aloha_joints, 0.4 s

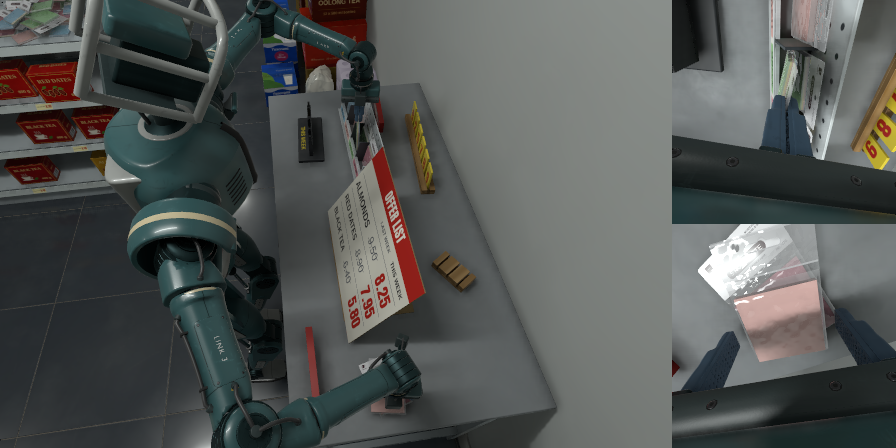R joints 63 74 -88 95 -99 66 -58, 403 -436 32, 0 1 -100, 98 -18 0, 98. L joints 99 62 -107 96 -87 81 -68, 469 349 172, -1 0 -100, 98 -20 -1, 1. Torso joints 485. Base. Camera 259 -604 993, 8 56 -82, 99 -14 0
[1.731, 1.081, -1.875, 1.678, -1.513, 1.409, -1.187, 0.01, 1.091, 1.298, -1.531, 1.651, -1.736, 1.158, -1.006, 0.89, 0.485, 0.000, 0.000, 0.000]

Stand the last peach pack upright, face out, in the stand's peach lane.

[1.672, 1.023, -1.884, 1.591, -1.506, 1.382, -1.031, 0.00, 1.074, 1.286, -1.537, 1.633, -1.743, 1.135, -1.006, 0.89, 0.485, 0.000, 0.000, 0.000]
